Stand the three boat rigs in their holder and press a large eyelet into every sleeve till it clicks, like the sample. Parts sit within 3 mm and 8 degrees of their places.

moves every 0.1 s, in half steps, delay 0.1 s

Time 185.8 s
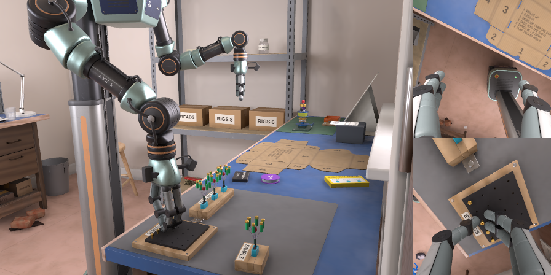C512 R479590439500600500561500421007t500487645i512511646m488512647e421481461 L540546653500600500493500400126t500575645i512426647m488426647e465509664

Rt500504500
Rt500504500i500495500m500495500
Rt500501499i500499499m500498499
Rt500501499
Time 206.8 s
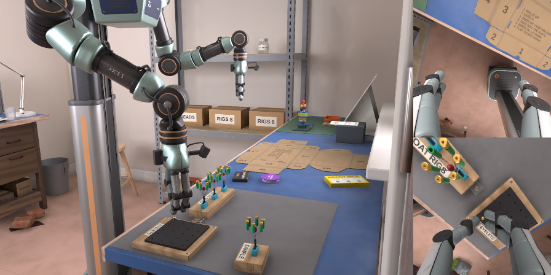C512 R484586448500600501539501408008t500487646i512512647m488512647e421482461 L540546653500600500493500400126t500575645i512426647m488426647e465509664

R498498501
hold
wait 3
R498510501
R498520501
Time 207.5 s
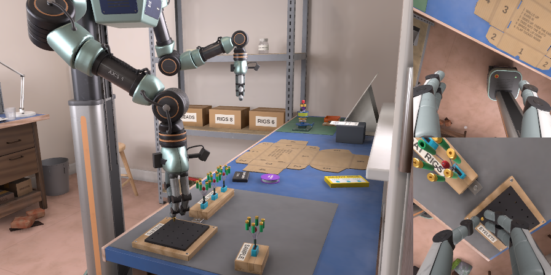C512 R484586448500600501540501408008t500487646i512512647m488512647e420482461 L540546653500600500493500400126t500575645i512426647m488426647e465509664

R499520503
R498512501
R498504501
hold
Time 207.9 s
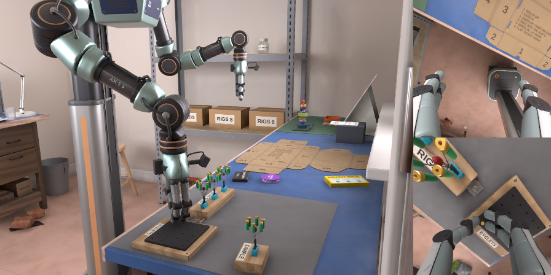C512 R484590448500600501540501408008t500487646i512512647m488512647e421486464 L540546653500600500493500400126t500575645i512426647m488426647e465509664

R497500502500502500500t500505500i500496500m500495500
Ri500495500
Rt500506500i500495500m500494500
Rt500503500m500497500
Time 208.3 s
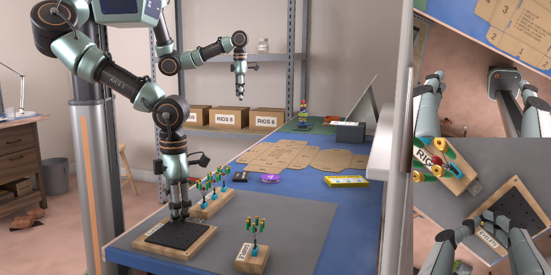C512 R484590448500600501539501408000t500491646i512508647m488509647e421486464 L540546653500600500493500400126t500575645i512426647m488426647e465509664

Rt500502499i500499499m500498499
hold
hold
hold
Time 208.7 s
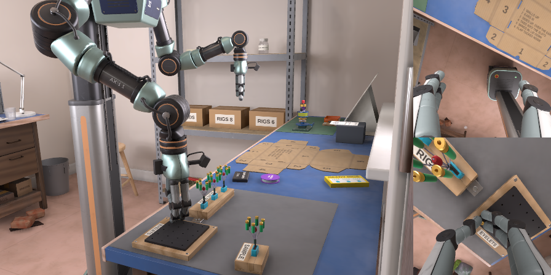C512 R484590448500600501539501408000t500491646i512506646m488509647e421486464 L540546653500600500493500400126t500575645i512426647m488426647e465510664

R497498499
R497492499
R498488501
R498478501
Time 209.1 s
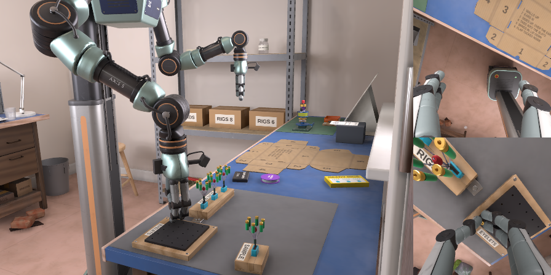C512 R484589448500600501539501408000t500491646i512507646m488509647e421485464 L540546653500600500493500400126t500575645i512426647m488426647e465510664

R498472501
R498478501
hold
hold
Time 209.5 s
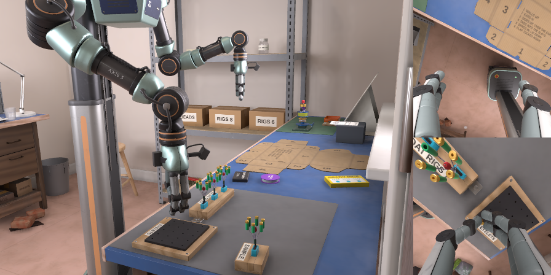C512 R484585448500600501539501408000t500491646i512507646m488509647e420481461 L540546653500600500493500400126t500575645i512426647m488426647e465509664

hold
R509454510499506498500
R523414523499514498500
R539414544500522500500t500502499m500497499
R551438562501526502500
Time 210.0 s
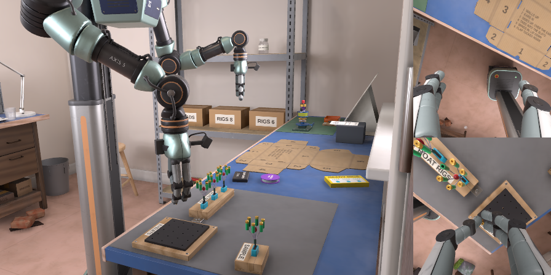C512 R487574451500600500533500406000t500491646i512507646m488509647e422470453 L540546653500600500493500400126t500575645i512426647m488426647e465509664

R565466572500526500500
R569488574500524500500
R550504556500516500500
R526510531
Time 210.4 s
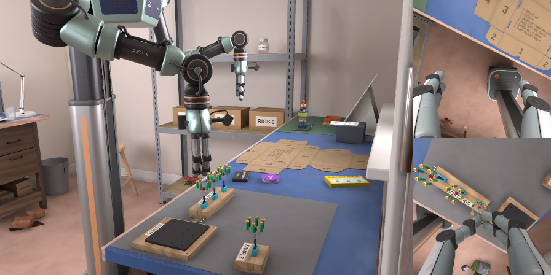C512 R500568464500600500517500401000t500491645i512507646m488509647e425483461 L540546653500600500493500400126t500575645i512426647m488426647e465510664

R508512512
R499512503
R497508499
R498506501
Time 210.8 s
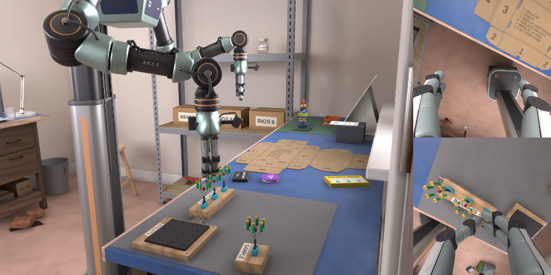C512 R503571468500600500514500401000t500491645i512507646m488509647e427491468 L540546653500600500493500400126t500575645i512426647m488426647e465509664

R498504501
R498504501
hold
hold
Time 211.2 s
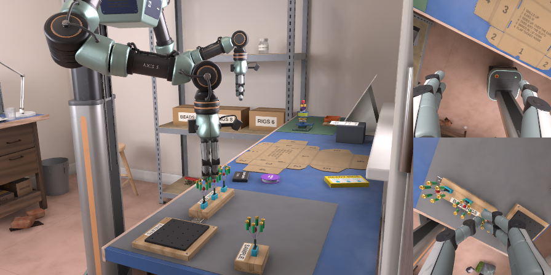C512 R503572468500600500514500401000t500491645i512507646m488509647e427492469 L540546653500600500493500400126t500575645i512426647m488426647e465509664

hold
hold
hold
Rt500501500m500498499
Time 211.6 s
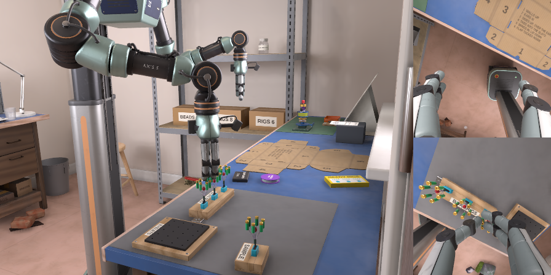C512 R503572468500600500514500401000t500491645i512507646m488509647e427492469 L540546653500600500493500400126t500575645i512426647m488426647e465509664

Rt500501500m500499500
Rt500498500i500502500m500502500
Rt500497500i500503500m500503500
Rt500496500i500504500m500504500
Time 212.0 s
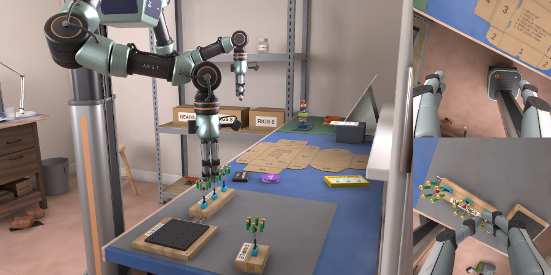C512 R503572468500600500514500401001t500490646i512507646m488510647e427492469 L540546653500600500493500400126t500575645i512426647m488426647e465509664

Rm500502500
hold
Ri500502501
R498496501
R498490501
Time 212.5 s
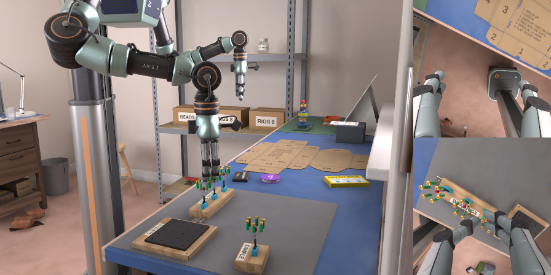C512 R503572468500600500514500401007t500487646i512511646m488512647e427492469 L540546653500600500493500400126t500575645i512426647m488426647e465509664

R498486501t500492499i500508500m500507499
R498484501t500484500i500517500m500516500
R499486498503492501500t500484500m500516500
R502492492504478502500
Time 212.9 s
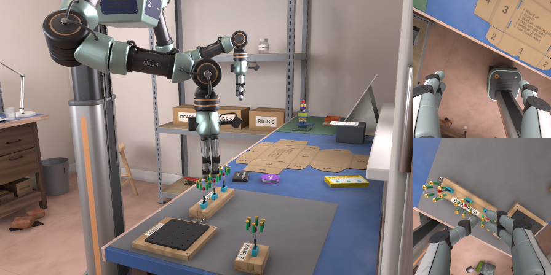C512 R503570468500600500514500401027t500477646i512521647m488521647e427490466 L540546653500600500493500400126t500575645i512426647m488426647e465509664

R503498486504466502500i500505500
R501500487504464502500
R500500486504462502500
R500498486504462502500
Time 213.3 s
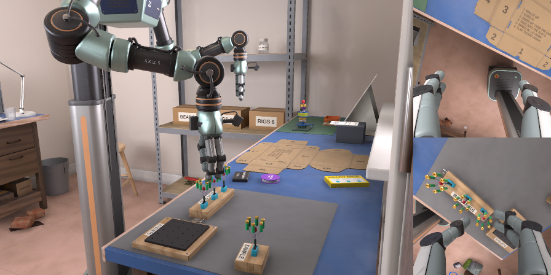C512 R504570466498600503537504407042t500470646i512528647m488529647e429489465 L540546653500600500493500400126t500575645i512426647m488426647e465509664

R503498486504462502500
R503500486504464502500
R501500487504464502500
R501500487502462503500
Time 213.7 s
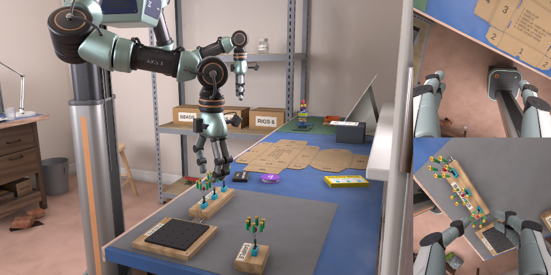C512 R504570462495600505561507421042t500470646i512529647m488529647e432489465 L540546653500600500493500400126t500575645i512426647m488426647e465509664

R501498487502462503500
R501498487504464502500
R501500487504464502500
R501500487504464502500
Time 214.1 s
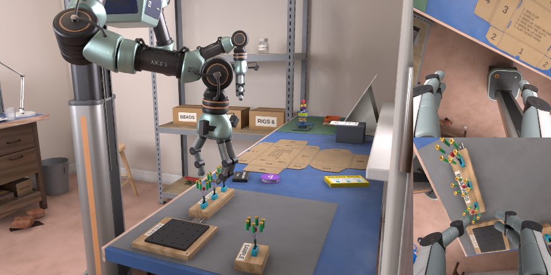C512 R505570460491599506578510438042t500470646i512529647m488529647e434490465 L540546653500600500493500400126t500575645i512426647m488426647e465509664

R500502490502470503500
R499508496501486502500
R500514500
R498514501
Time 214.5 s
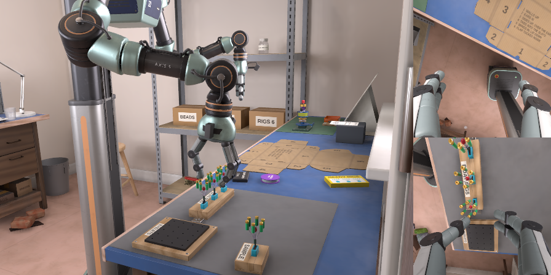C512 R505571458488599506588513455042t500470646i512529647m488529647e436492466 L540546653500600500493500400126t500575645i512426647m488426647e465509664

R498514501
R498516501
R498514501
hold
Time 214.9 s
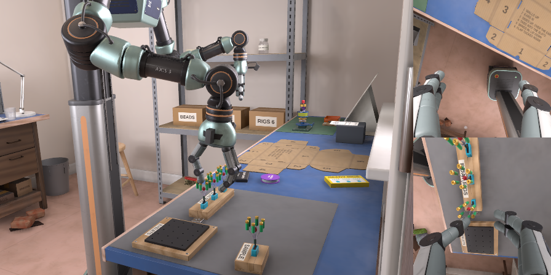C512 R505574458488599506588513455042t500470645i512529647m488529647e437494468 L540546653500600500493500400126t500575645i512426647m488426647e465509664

hold
hold
hold
R496492501
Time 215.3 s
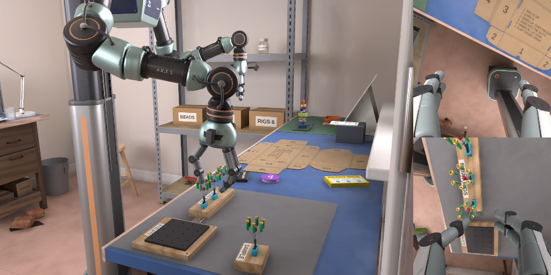C512 R505574458488599506588514455042t500470645i512529647m488529647e438494468 L540546653500600500493500400126t500575645i512426647m488426647e465509664

R498480501t500500501
R513482501
R524492503
R518504502
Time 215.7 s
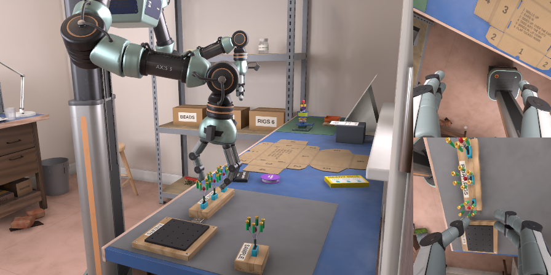C512 R506572458488599506588513455042t500470646i512529647m488529647e437493467 L540546653500600500493500400126t500575645i512426647m488426647e465510664

R506514501
R498516501
R497516502
Rt500499500
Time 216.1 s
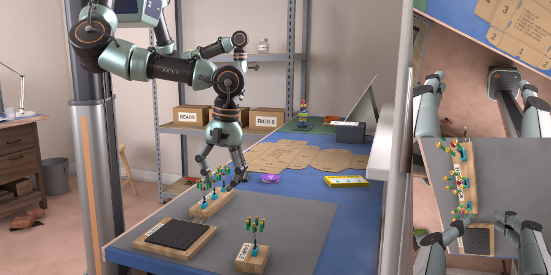C512 R509574458489599506588513455041t500471645i512529647m488529647e441495470 L540546653500600500493500400126t500575645i512426647m488426647e465509664

R496508501
R497494499t500497501
R494478502t500496502
R475480512t500497501
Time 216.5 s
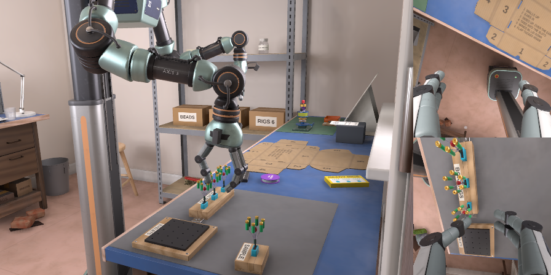C512 R509573458488599506588513455041t500471645i512529647m488529647e440494469 L540546653500600500493500400126t500575645i512426647m488426647e465510664

R457492522t500499500
R465506519t500501500
R486514507
R498516501t500501500
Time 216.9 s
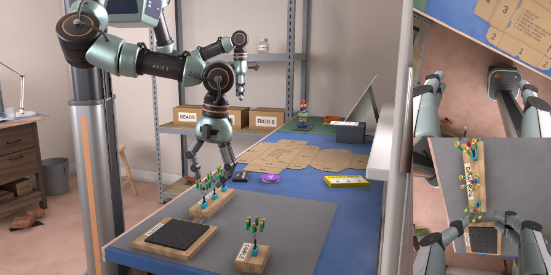C512 R503573461489599506588512455043t500469646i512529647m488529647e434493468 L540546653500600500493500400126t500575645i512426647m488426647e465509664

R503516501
hold
R497506499t500502500
R497492499
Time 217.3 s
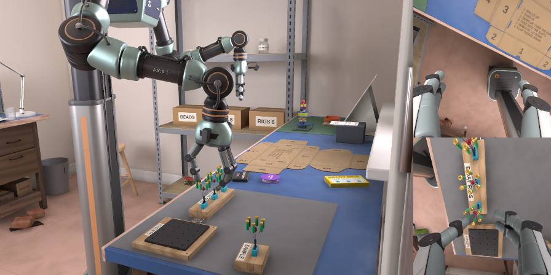C512 R503574461488599506588513455044t500468645i512529647m488529647e435494469 L540546653500600500493500400126t500575645i512426647m488426647e465509664

R501480502t500503500
R506480513
R508492523
R506506520t500499500
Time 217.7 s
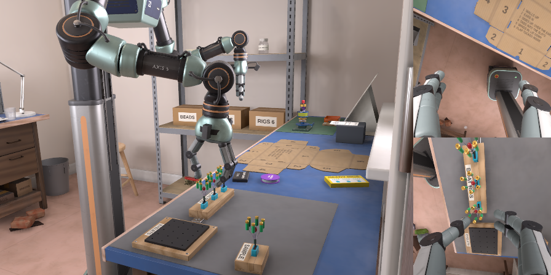C512 R504572462488599506588513455041t500470646i512529647m488529647e434492467 L540546653500600500493500400126t500575645i512426647m488426647e465510664

R501514509t500499500
R499516503
R500514500
R499512498
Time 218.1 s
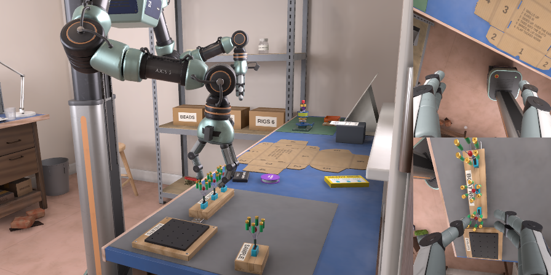C512 R505574465489599506588513455043t500469645i512529647m488529647e435495470 L540546653500600500493500400126t500575645i512426647m488426647e465509664

R499508498
R499492498t500502501
R502478496
R520480487t500502500
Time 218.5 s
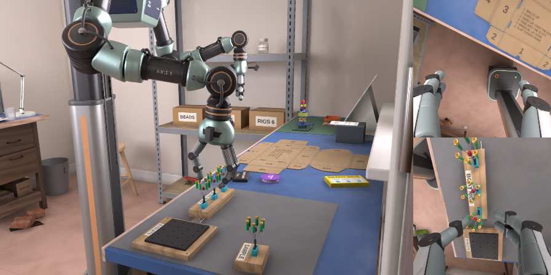C512 R505574464488599506588513455043t500469645i512529647m488529647e436495471 L540546653500600500493500400126t500575645i512426647m488426647e465510664

R535492481
R528506488t500500499
R509514496
R500518500t500499500
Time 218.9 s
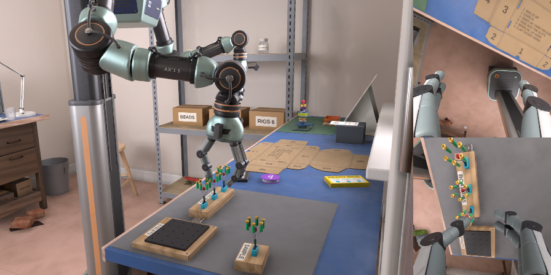C512 R510572461489599506588513455041t500471645i512529647m488529647e441496471 L540546653500600500493500400126t500575645i512426647m488426647e465510664

R497514499
R496510501
R496508501
R496494501t500497502
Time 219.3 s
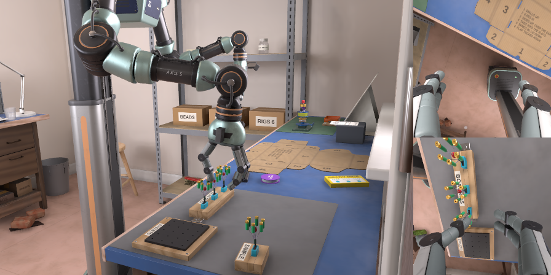C512 R511574461489599506588513455040t500472644i512529647m488529647e442497472 L540546653500600500493500400126t500575645i512426647m488426647e465509664

R494480502
R488482511
R483492521
R486506519t500501500
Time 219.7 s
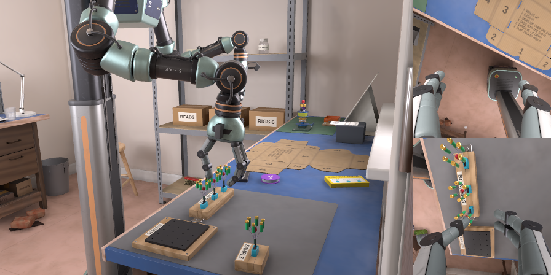C512 R510572463489599506588513455043t500469646i512529647m488529647e439496471 L540546653500600500493500400126t500575645i512426647m488426647e465510664

R494514509t500501499
R499516503
R500514500
R497512499
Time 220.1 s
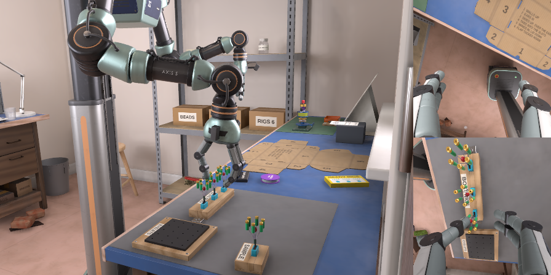C512 R509574465489599506588513455042t500470645i512529647m488529647e439497473 L540546653500600500493500400126t500575645i512426647m488426647e465509664

hold
hold
Rt500500501
hold
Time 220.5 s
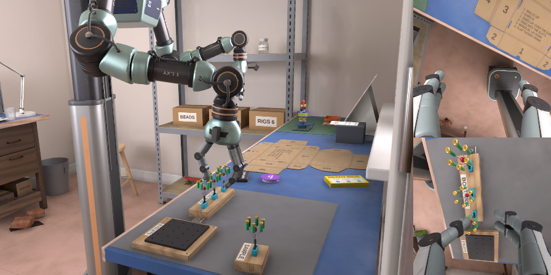C512 R509574465488599506588513455042t500470645i512529647m488529647e439498473 L540546653500600500493500400126t500575645i512426647m488426647e465509664

R496514498
R496518498
R496518498t500500502
hold
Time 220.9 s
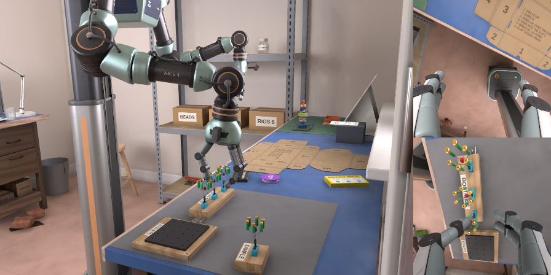C512 R509574465488599506588514455042t500470644i512529647m488529647e440498473 L540546653500600500493500400126t500575645i512426647m488426647e465509664

hold
hold
R495496496
R496478493
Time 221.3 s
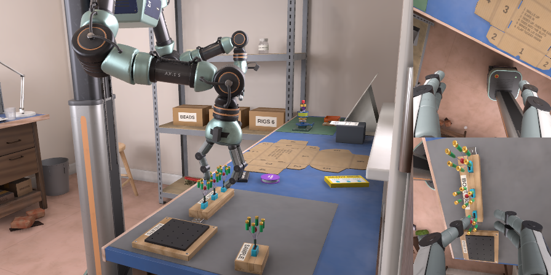C512 R509574465487599507588514455042t500470645i512529647m488529647e440498473 L540546653500600500493500400126t500575645i512426647m488426647e465509664

R504480485
R512490478
R509506484t500500499
R502516496
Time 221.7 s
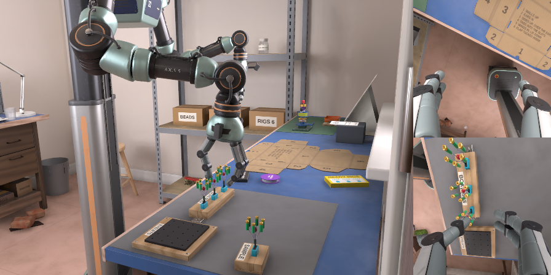C512 R510572461489599506588513455042t500470646i512529647m488529647e441496471 L540546653500600500493500400126t500575645i512426647m488426647e465510664

R499522503
R498522501
R496520501
Rt500498501
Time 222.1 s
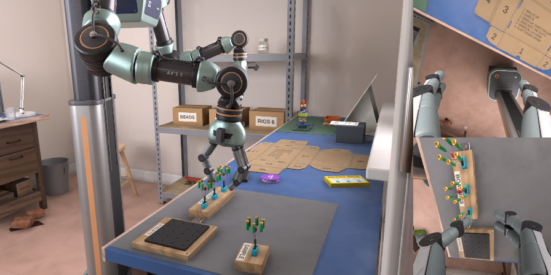C512 R511574461488599506588513455040t500472644i512529647m488529647e442497473 L540546653500600500493500400126t500575645i512426647m488426647e465509664

Rt500497502
hold
R494512499t500496503
R494496499
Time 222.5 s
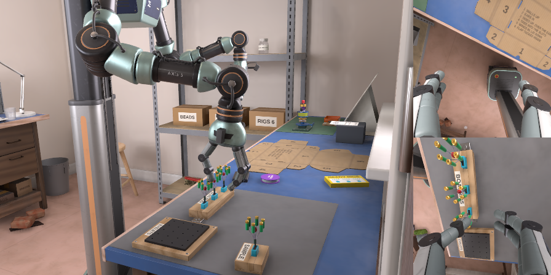C512 R511574461488599506588514455041t500471644i512529647m488529647e443498473 L540546653500600500493500400126t500575645i512426647m488426647e465509664

R496478505
R501480538
R504490567t500501500
R503506558t500502499
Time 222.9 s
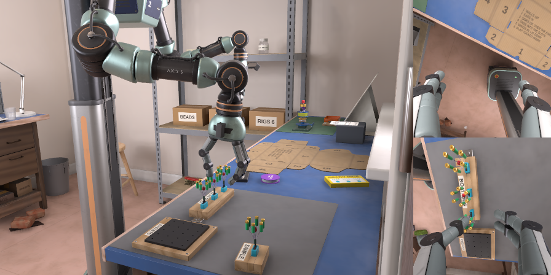C512 R511572466488599506588513455044t500468647i512529647m488529647e441497472 L540546652500600500493500400126t500575645i512426647m488426647e465510664

R501516523
R499524503
R499524498
hold
